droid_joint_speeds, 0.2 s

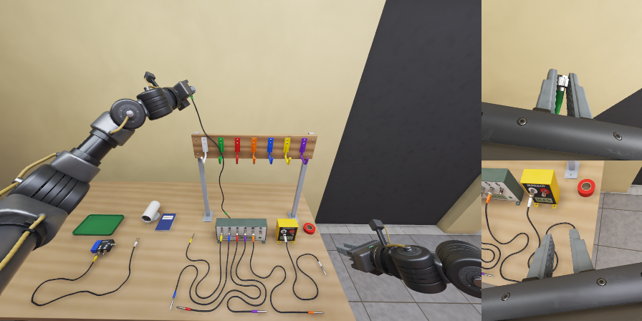R joints 59 75 -85 129 -26 -37 -84, 492 -346 229, 67 23 -71, 33 -94 0, 22. L joints 83 25 -50 73 -22 -35 -78, 850 191 663, 97 -23 0, -20 -82 53, 14. Torso joints 868. Base. Head 0 31. Camera 140 0 787, 85 0 -52, 0 -100 0

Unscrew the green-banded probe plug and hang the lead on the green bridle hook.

[0.00, 0.00, 0.00, 0.00, -0.01, 0.00, 0.00, 0.80, 0.00, 0.00, 0.00, 0.00, 0.00, 0.00, 0.00, 1.00, 0.000, 0.000, 0.000, 0.00, 0.00, 0.00]
